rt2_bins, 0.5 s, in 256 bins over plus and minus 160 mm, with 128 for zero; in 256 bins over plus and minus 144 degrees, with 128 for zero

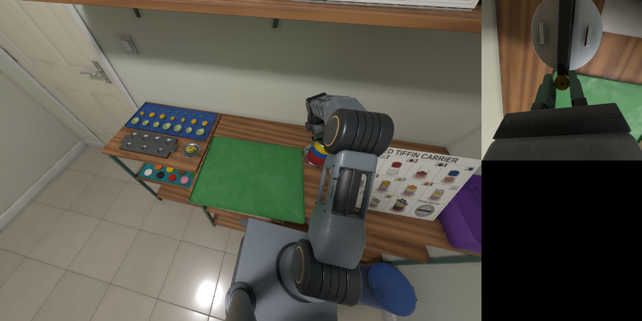R 634 -37 177, 15 -35 -92, -92 -38 -1, 25. Base. Head 14 55. Camera 10 184 744, 55 14 -82, 25 -97 0

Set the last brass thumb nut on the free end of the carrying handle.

0 128 128 123 128 128 128 255 128 128 128 128 128
